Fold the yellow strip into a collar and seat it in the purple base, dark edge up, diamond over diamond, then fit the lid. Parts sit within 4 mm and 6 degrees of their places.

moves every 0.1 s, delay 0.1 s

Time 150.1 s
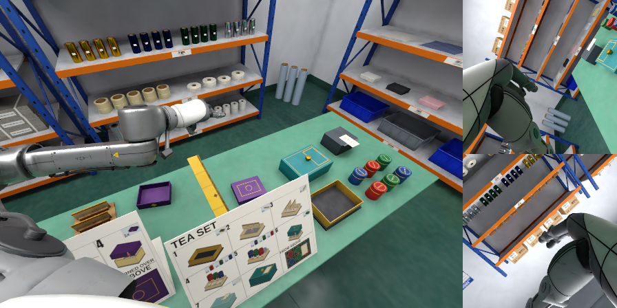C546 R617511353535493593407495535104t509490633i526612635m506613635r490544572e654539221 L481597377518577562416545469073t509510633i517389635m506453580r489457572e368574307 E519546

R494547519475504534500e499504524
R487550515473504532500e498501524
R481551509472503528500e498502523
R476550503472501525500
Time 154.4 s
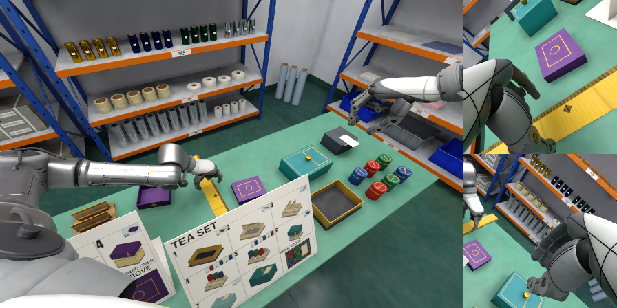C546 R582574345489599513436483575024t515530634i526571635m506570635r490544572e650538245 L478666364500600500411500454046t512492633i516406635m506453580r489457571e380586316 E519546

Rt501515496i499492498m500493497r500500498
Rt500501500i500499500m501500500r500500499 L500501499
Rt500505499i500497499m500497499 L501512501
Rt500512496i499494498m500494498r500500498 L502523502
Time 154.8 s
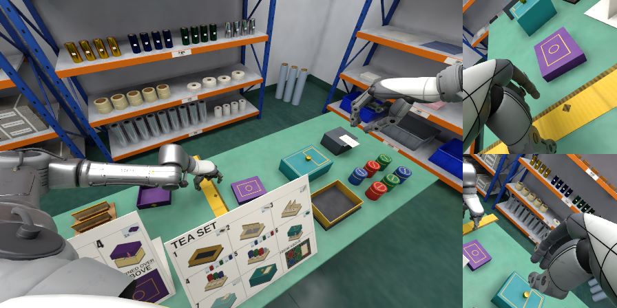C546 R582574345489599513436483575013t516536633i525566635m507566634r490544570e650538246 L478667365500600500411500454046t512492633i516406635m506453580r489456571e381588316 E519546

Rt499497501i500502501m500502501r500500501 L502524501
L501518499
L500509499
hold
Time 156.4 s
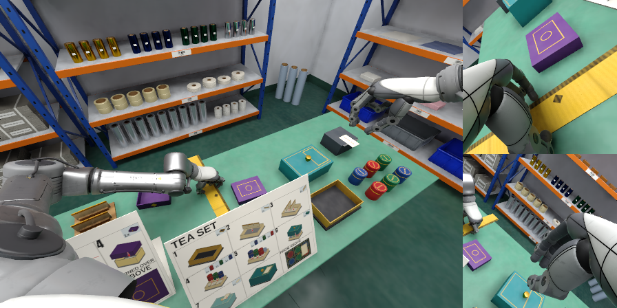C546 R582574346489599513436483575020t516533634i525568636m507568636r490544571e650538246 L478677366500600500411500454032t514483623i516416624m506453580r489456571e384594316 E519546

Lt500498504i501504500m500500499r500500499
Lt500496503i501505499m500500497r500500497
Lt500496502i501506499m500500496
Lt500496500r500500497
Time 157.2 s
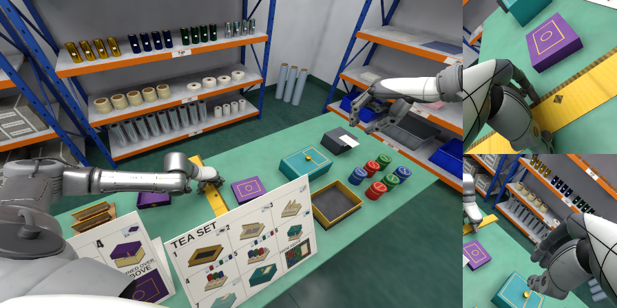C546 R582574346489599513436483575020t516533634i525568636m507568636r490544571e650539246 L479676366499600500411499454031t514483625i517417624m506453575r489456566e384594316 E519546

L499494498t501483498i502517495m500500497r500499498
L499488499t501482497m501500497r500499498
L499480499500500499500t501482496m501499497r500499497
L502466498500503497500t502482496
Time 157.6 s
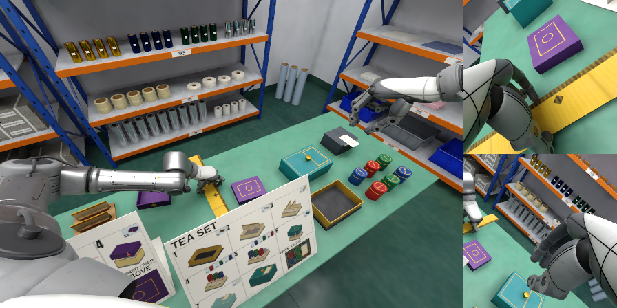C546 R582574345489599513436483575020t516533634i525568636m507568636r490544571e650538245 L478673365500600500411500454031t514483626i516418624m507453570r489455563e382591316 E519546

L503453498500505495500t502482496m500499498r500499498
L504448498499506494500t502482496m500499499r500499499
L505447498498507493500t502482496
L505447499498507493500t502482496
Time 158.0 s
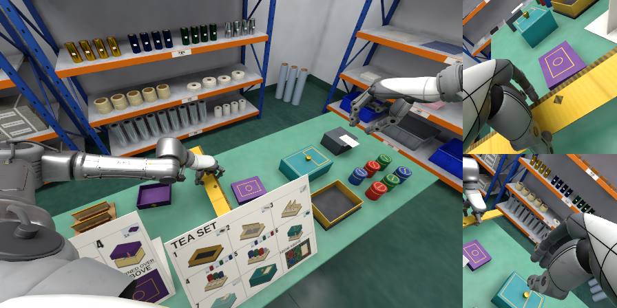C546 R582574345489599513436483575020t516533634i525568636m507568636r490544571e650538246 L480653365507600499408506461032t514483625i516418624m507452568r489454561e378575319 E519546

L505447498499507493500t502482496
L505446497499507494500t502482496
L506447497498507494500t502482496
L511448497498507493500t502482496
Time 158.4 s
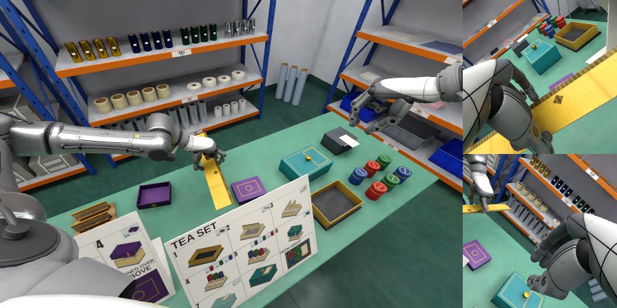C546 R582574345489599513436483575020t516533634i525568636m507568636r490544571e650538245 L482633364515599497406514469032t514483625i516418624m507452568r489454561e376561320 E519546

L516450496498508492500t502482496
L523453495498509491500t502482496
R499500500501499501500 L529457494498510490500t502482496
R494499505503496507500 L535463492498512489500t502482496
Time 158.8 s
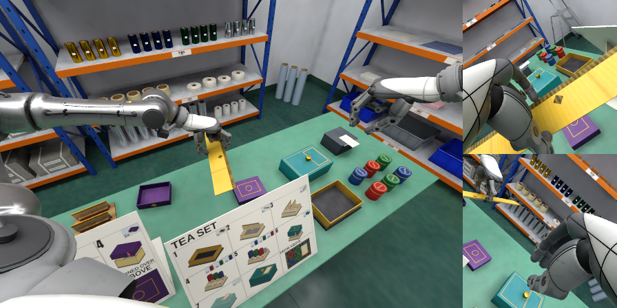C546 R582574345489598513436483574020t516533634i525568636m507568636r490544571e650539246 L491610363528596492405526481032t514483625i516418624m507452568r489454561e378551323 E519546

R489498511505493513500 L539468491498513488500t502482496e522513521
R487498514506491515500 L543473491498512488500t502482496
R486498515506491516500 L545477491498512488500t502482496i502516496
R486497515506491516500 L545478490498512488500t502482496
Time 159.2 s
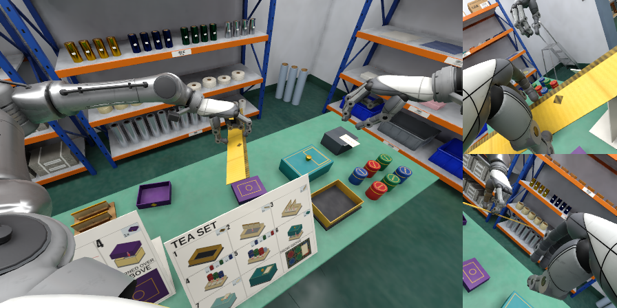C546 R576573351469593518432465565020t516532634i525568636m507568636r490544571e649547250 L509596359542589483409542498032t514483625i516418624m507452568r489454561e389558332 E519546

R485498514506491515500 L545479490499511488500t502482496
R485498514507491515500 L545479490499511489500t502482496e540522521
R485499514507491516500 L545480489498511489500t502482496e545522520
R485499514506491516500 L545479490498511488500t502482496e549524518
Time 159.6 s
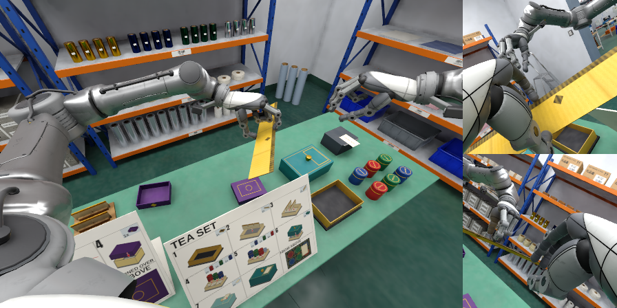C546 R569572358446582520435444551020t516532634i525568636m507568636r490544571e645562258 L530587354552581473418557512032t514483625i516418624m507452568r489454561e406568341 E519546

R486499514505492515500 L542481491499511489500t502482496
R491499509503495509500 L525488494499506493500t502482496
L508496497t502482496
R497498497501500501500 L498498497500500499500t502482496
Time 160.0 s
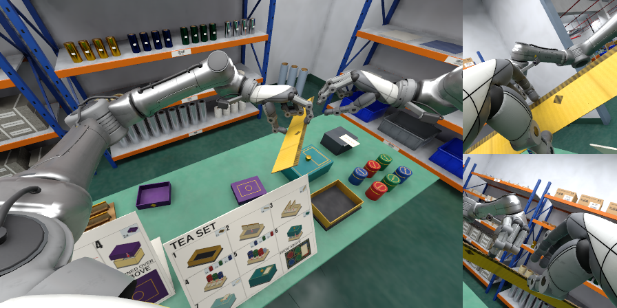C546 R563572363431570519441431542020t516532634i525568636m507568636r490544571e639572263 L544580351558573464428566520032t514483625i516418624m507452568r489454561e417574344 E519546

Lt502482496
Lt502482496
Lt502482496
Lt502482496
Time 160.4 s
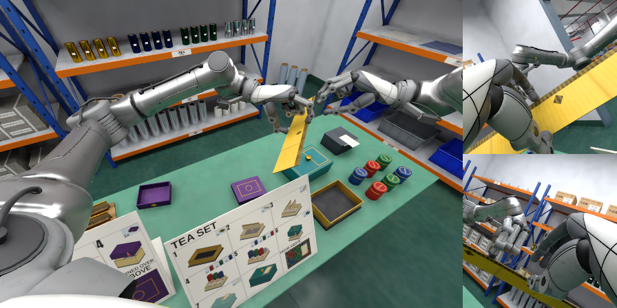C546 R563571363430569519442430541020t516532634i525568636m507568636r490544571e639573264 L544580351558573464429567521032t514483625i516418624m507452568r489454561e418574345 E519546

L500500500t502482496
R499499499500500499500 Lt502482496
Lt502482496
Lt502482496
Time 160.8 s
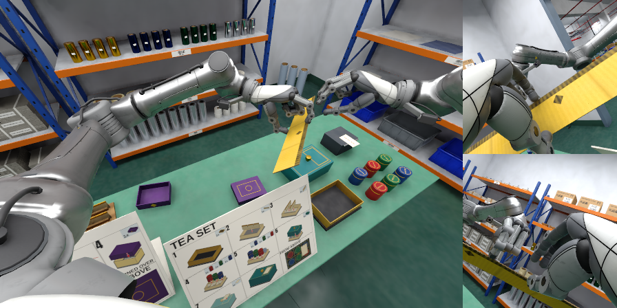C546 R563571363431570519441430541020t516532634i525568636m507568636r490544571e639573264 L544581351558573464428567521032t514483625i516418624m507452568r489454561e418574345 E519546

Lt502482496
Lt502482495
R495504500 Lt502482495
R488511502499500500500
R485514502e494506507
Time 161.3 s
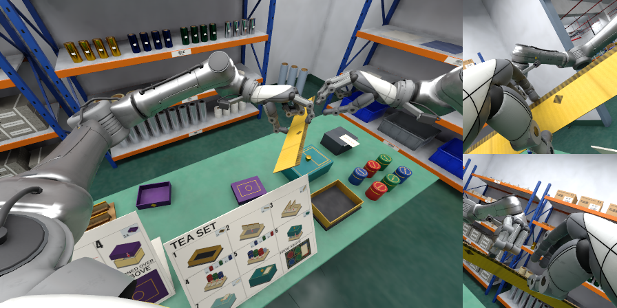C546 R562573363431570519441431541020t516532634i525568636m507568636r490544571e638574265 L544581351558573464428567521032t514483625i516417624m507452568r489454561e418574345 E519546

R486513502500501500500e495505506
R488510502t501503500i500496500m500496500
R489510501t501505500i500494500m500494500
R492507500i500494500
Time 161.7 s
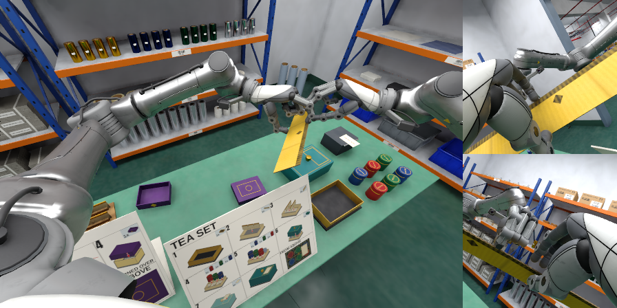C546 R557578365431570519442431542019t516533634i525568636m507568636r490544571e637575266 L544580351558573464428567520032t514483625i516417624m507452568r489454561e418574344 E519546

R496503500t501504500i500494499m500494499
R499500499500500500500t501504501i500494500m500494500
Rt501503500i500494500m500495500
Rt501504500i500495500m500495500
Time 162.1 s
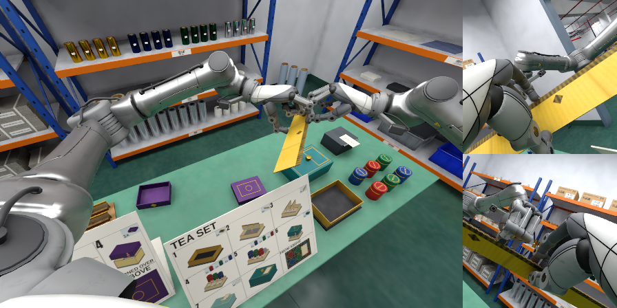C546 R555580365431570519442431542004t517539635i526559636m507559635r490544571e636577267 L544580351558573464428567521032t514483625i516417624m507452568r489454561e418574344 E519546

R499499499t501506500
Rt500501499m500499499
Rt501508497i499495498m499497498r500500499
Rt501515494i498492497m499493496r500500497
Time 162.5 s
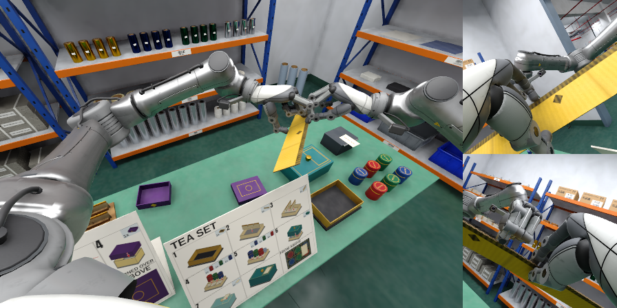C546 R555580365431570519442431542000t517541635i526556636m507557635r490544571e636577267 L544580351558573464428567520032t514483625i516417624m507452568r489454561e418574345 E519546

Rt502520492i497490496m499491495
Rt502519493r500500497
Rt502519493r500500497
Rt502519493i498490496r500500497
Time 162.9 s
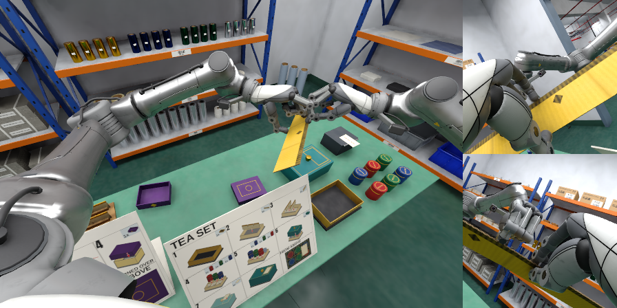C546 R555580365431570519442431542000t517542634i525555635m506556635r490544568e636577267 L544580351558573464428567521032t514483625i516417624m507452568r489454561e418574345 E519546

R499498498t501519493r500500497
Rt501519493r500500497
R499498498t501519493r500501497
Rt501519492r500501497
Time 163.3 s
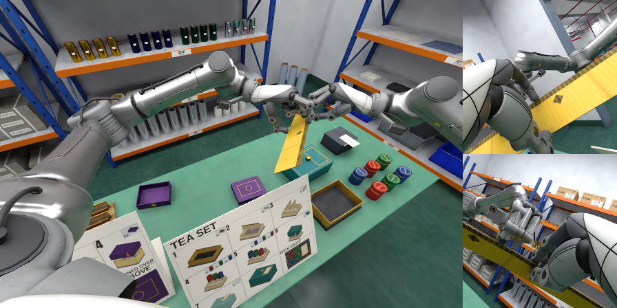C546 R555580365431570519442431542000t517542634i526555635m506556635r490544564e636577267 L544580351558573464429567521032t514483625i516417624m507452568r489454561e418574345 E519546

Rt501519492
Rt501519492r500501498 Lt502484497i501513498
Rt501519493 Lt501487499i501508501m499501503
Rt501519493r499501499 Lt499499507i501494509m499502523r500500501
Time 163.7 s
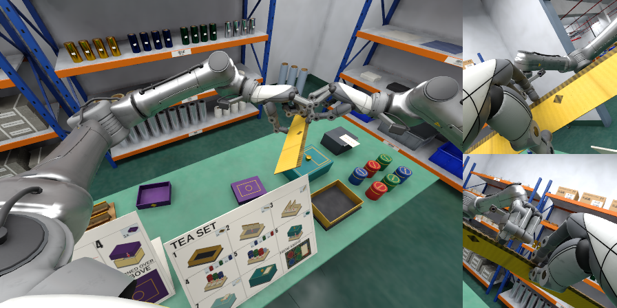C546 R555580365431570519442431542000t517542634i526555635m506556635r489545561e636577267 L544580351558573464429567521031t514481625i516416626m507452569r489454561e418574345 E519546

Rt501519493r499501499 Lt496516510i504478510m498484552r500502505
R499499498t501519492 Lt495528507i507470506m499447561r500501507
Rt501519492 Li506479501m501436543r500501506
Rt501519492 Li506493500r500501506
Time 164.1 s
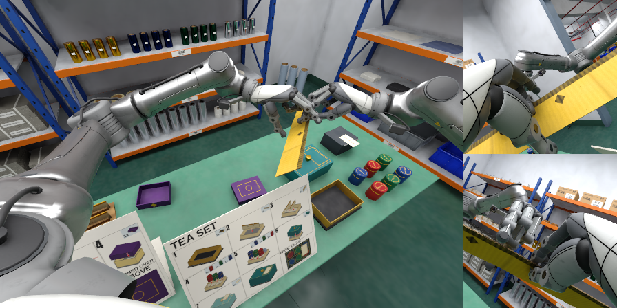C546 R555580365431570519442431542000t517542634i526554635m507557635r489546560e636577267 L544580351558573464428567521088t510504634i522388635m506411634r489455567e418574345 E519546

Rt501519493i497493497 Lt499505499i503500500m501476501
Rt501519493i497491496 Lt500503499i502500500r500501503
Rt501519493
Rt501518493m499492496 L498497500m500499500
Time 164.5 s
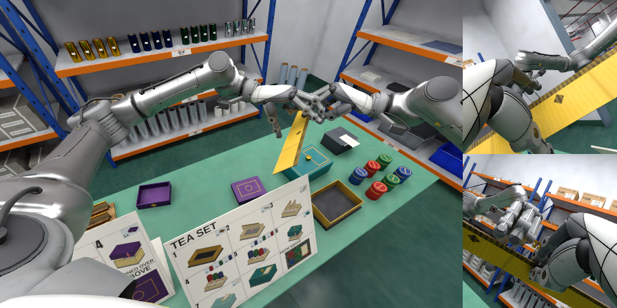C546 R555580365431570519442431542000t517543634i526555635m507556635r489546560e636577267 L544580351558573464428567521104t509509633i525391636m507387635r489457571e418574345 E519546

Rt501518493i497490496 L487484506t500501500
Rt501518493 L476471514t501496501i500499500m500503501
Rt501518493 L470468520502500503500t501492501i500502500m500506500e489477501
R499499497500500499500t500518493 L469473524504500506500t502489501i500506500m500509500e491473502
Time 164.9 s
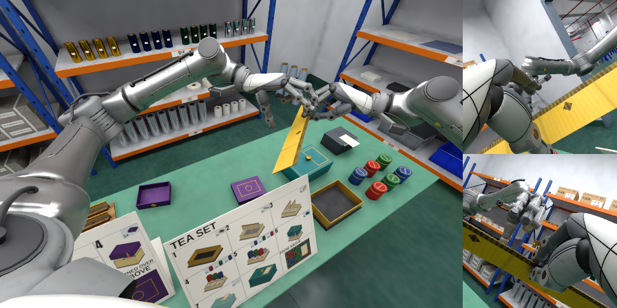C546 R555580365431570519442431542000t517543634i526555636m506556635r489546560e636577267 L535571357557575465427565521100t509506634i525391636m507390636r489457571e414568344 E519546

R497499493499498493500t500518493 L470481529507500510500t502489500i500509500m500511500e495470503
R495499488498497486500t500518493 L473488532509499513500t502490500i501510499m500511500
R494498485497496483500t500518493 L479493531510499515500t502490500i501510500m500511500
R494498484497496483500t500518493 L489496527510499515500t502490500i500510500m500511500
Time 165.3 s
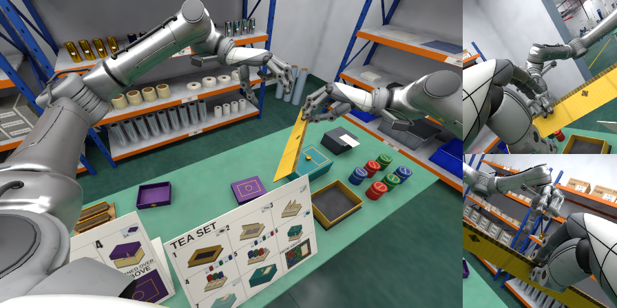C546 R554581361443581514429443541000t517543634i526555636m506556635r489546560e639567267 L523566372543587475417549527073t511493634i526403635m507403635r489457571e412556345 E519546

R495498484497496483500t500518493e501467507 L511500522509499513500t502490500i500510500m500511500
R495499484497496482500t500518493 L531504518508500511500t502490500i500511500m500511500
R495499485497496482500t500518493 L544507512506500509500t502491500i500510500m500511500
R495500485497496483500t500518493e496487508 L550508506505499507500t501491500i500511500m500511500e551491510
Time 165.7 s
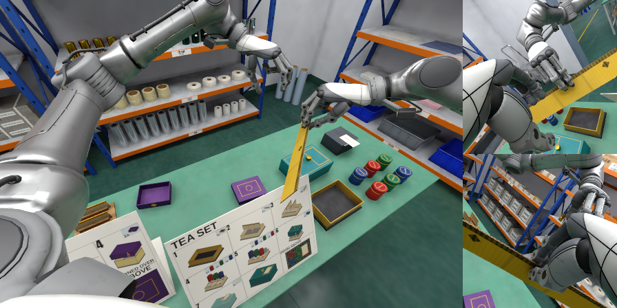C546 R552581355463593508416463539000t517543634i526555636m506556635r489546560e639556269 L530567380529594484411533531051t513482634i526415636m507415635r489457571e423550349 E519546

R494500484497496483500t500518493e493475511 L551509502506499506500t501491500i500511500m500510500e552491508
R492499484497496483500t499518493m500492497 L550508501506499505500t501497500i500506500m500505500e553493505
R492498484497496482500t499518493 L550508501505499505500t500497500i500504500m500503500e556494501
R493499486497497483500t499518492i497489495 L547508502505499505500t500500499e555491498
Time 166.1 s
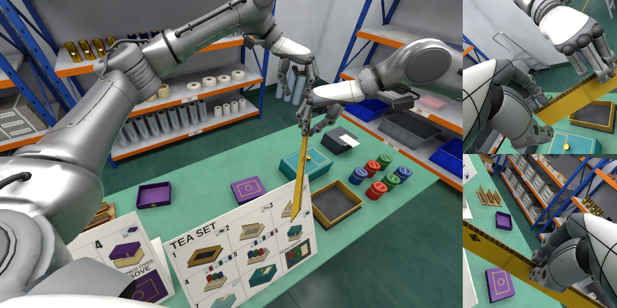C546 R550581347491600501407491535000t517542634i526555636m506556635r489546560e636542274 L554572383519598491408521532032t515474634i526426636m507426635r489457571e450545352 E519546

R496500491499498490500t499518493 L529505500504500503500t500493499i499505499m500504499r500500499e535495497
R498500496500499497500t499518493 L510502498t500499500i500501500m500501500r500500501
Rt499519493i497490496m500493496 L501500498t500497500i500502499m500502499r500500499
Rt499519493 Lt500501500i500498500m500499500r500500501
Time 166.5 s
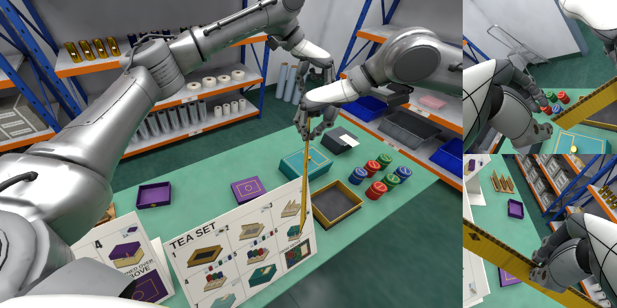C546 R550582345500600500406500533000t517542634i526555635m506555635r489546560e634539275 L562574383516598494407517533026t515471634i525429635m507428635r489457571e458543352 E519546

Rt499519493 Lt500501500i500499500
Rt499519492
R500499499t499519492 L500499498
Rt499518492 L499498497
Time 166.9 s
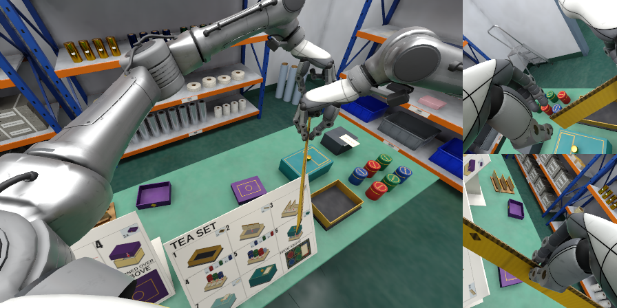C546 R550582345500600500406500533000t517543634i525555636m507556635r489546560e634539276 L562574383517598494407518533028t515471634i525428635m507428635r489457572e458543352 E519546

Rt498518493
Rt498518493
Rt498518493
Rt498518493
Rt498519493 L500505498
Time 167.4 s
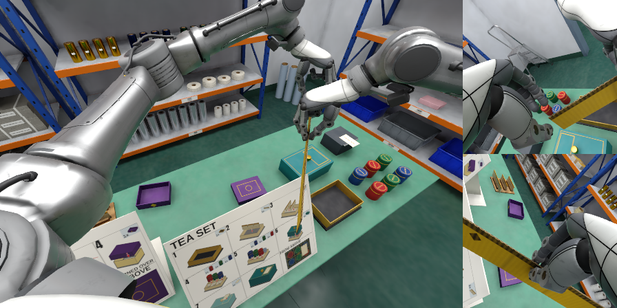C546 R550582345500600500406500533000t517542634i525555636m507555635r489546560e634539275 L562573383517598494407518533028t515471634i525428635m507428635r489457572e458543352 E519546

Rt498519493 L500516497
Rt498519493 L498522497
Rt498518493 L495521498
R500499500500504500500t498518493 L494514501499498500500
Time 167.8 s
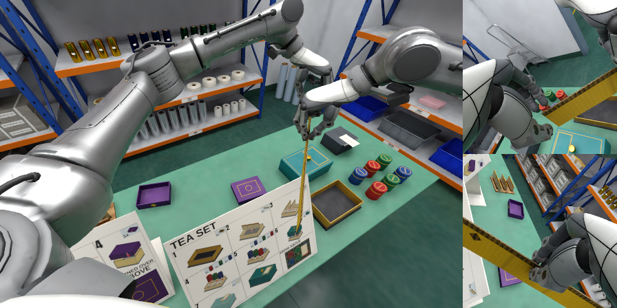C546 R550582345500600500406500533000t517542634i525555636m507555635r489546560e634539275 L562581382516598494407518533028t515471634i525428635m507428635r489457572e456548352 E519546

R502499500500512500500t498518493 L494508503498496501500
R504499500500517500500t498518493 L494503502497496501500
R505499501500518500500t498518493 L494502501497495501500
R505499502500519500500t498518493 L495502501497495501500
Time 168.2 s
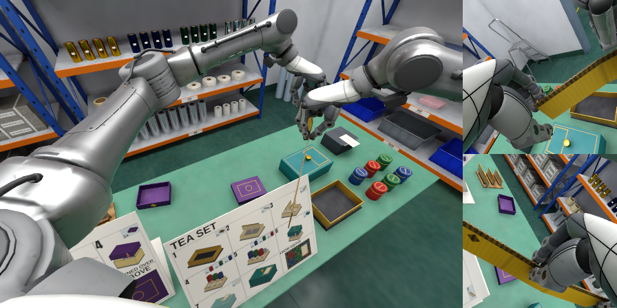C546 R552582346500600500413500550000t517542634i525555635m507556635r489546560e636537272 L559584384516598491405518527028t515471634i525427635m507428635r489457572e454550352 E519546

R504499502500519500500t497518493 L495502500496495501500
R504500501501519500500t497518493 L496502498496495501500
R504499501501518500500t497518493i498491496 L497502497497495501500
R504499501500518499500t497518493 L498501495497495501500
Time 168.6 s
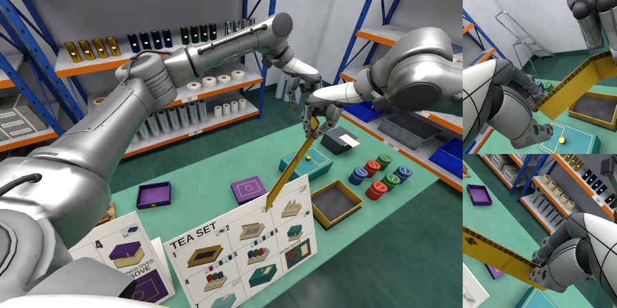C546 R554582347500600500431500573000t517542634i525555635m507556635r489546560e638537270 L558585384515598487403517518028t515471634i525427635m507428635r489457572e452551352 E519546

R504500501500519499500t497518493 L498500494496495500500
R504500501500519500500t497518493 L497500494496494500500
R504499502500518500500t497518493 L496501493497494500500
R504499502500518499500t497518493 L497500492497495500500e494499500
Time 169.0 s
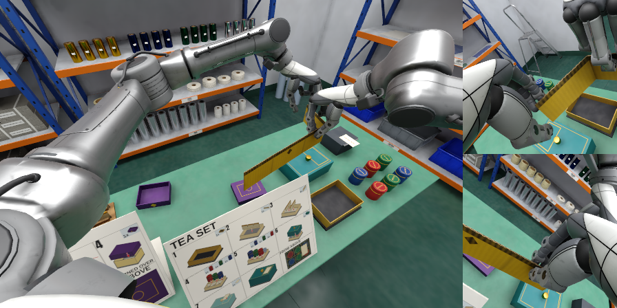C546 R556582348499600500454500589000t517542634i525555635m507556635r489546560e637537270 L557586382515597483402517509028t515471634i525427635m507428635r489457572e448551352 E519546

R504499501500519499500t497518493 L496500491496495500500e494498500
R504499501501519500500t497518493 L496499491496495500500
R504499501501518500500t497518493 L495499490496495500500
R505500501500518499500t497518493 L495499490496495500500
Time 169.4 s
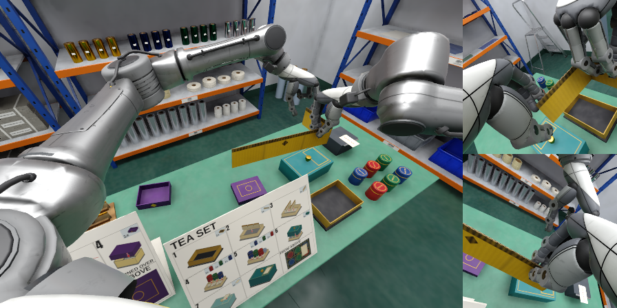C546 R558582349499600500482500598000t517542634i525555635m507556635r489546560e636537272 L556587378517596479401517501028t515471634i525427635m507428635r489457572e444550352 E519546

R504500502499518499500t497518493 L495499490496495500500
R504499502500519499500t497518493e491496511 L494499489497495500500
R504499501500519499500t497518493 L494498488497495500500
R504499501500518500500t496518493 L494498487496495500500
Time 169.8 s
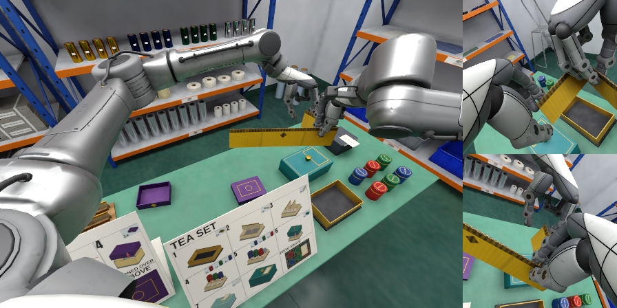C546 R561582351500600500510500599000t517542634i525555635m507556635r489546560e633536276 L554586374518595475402517492028t515471634i525427635m507428635r489457572e438550352 E519546

R504499501500518500500t496518493 L494498487496495500500
R504499501500514499500t496518493 L495498490497497500500
R502499501500507499500t496518493 L497498494
Rt496518493i498493497 L501492499499500499500
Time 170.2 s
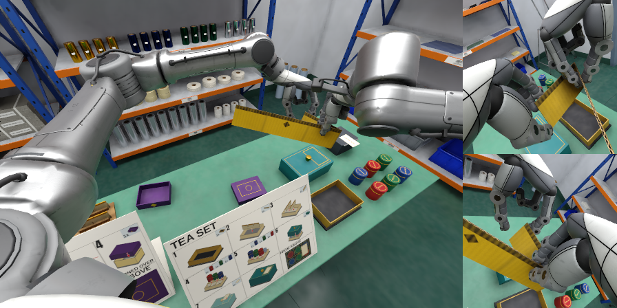C546 R563582351499600500532500595000t517542634i525554635m507557636r489546560e631535279 L552586370520594472402516485029t515471634i525426636m507428635r489457572e435549352 E519546

R500500499t496518493 L506479504
Rt496518492 L501473507501497501500i501503500e506482500
Rt496518493m499490494 L486478507501491504500
Rt496517493i498491496 L474485506501486506500i500501500
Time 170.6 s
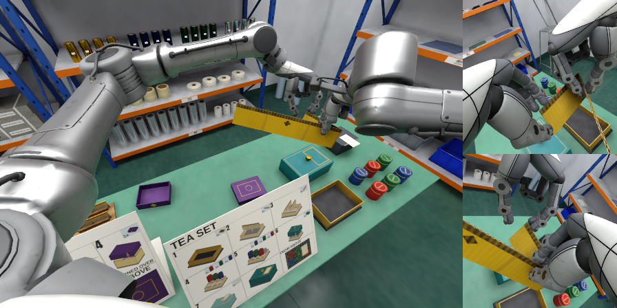C546 R563581351500600500533500594000t517543634i525555635m507556635r489546560e630535279 L552577372520594473403515481028t515472634i526428636m507427635r489457572e433541351 E519546

Rt496517493 L467489505502483507500
Rt496517493 L466491504502482507500t500498501i500503500m500503501
Rt496518493 L467493504501482507500t500497501m500504501
Rt496518493 L470494502501483507500t501496500m500503500
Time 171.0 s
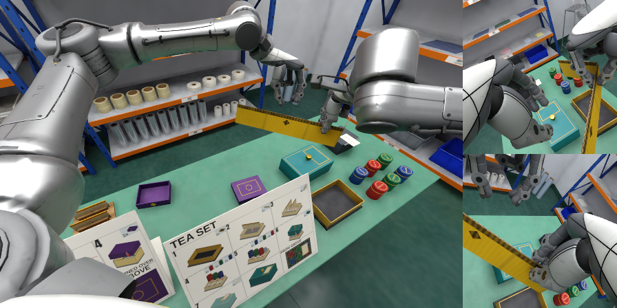C546 R563581352500600500533500594000t517542634i526555635m508556635r489546560e631535279 L539573376517596479410506456026t515471634i526430636m507429636r489457572e421533347 E519546

Rt496518493 L471496500501483507500t500495499i500503499m500503499r500500499
Rt496518493 L474496498502483507500t500498500i500500499m500501500
Rt496518493 L476498496502483508500
Rt496518493 L479499494501483508500i500499500
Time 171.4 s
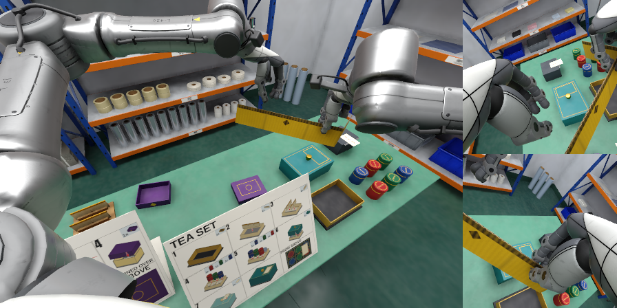C546 R563581352500600500533500594000t517542634i526555635m508556635r489546560e631535279 L526571376512598485425499434019t516467634i526432635m507432635r489457571e413527343 E519546

Rt496518493 L480499493501482508500
Rt496518493 L481500492501482508500i500500501
Rt496518493 L481501491501483508500
Rt496518494 L480500491501483508500e502488499
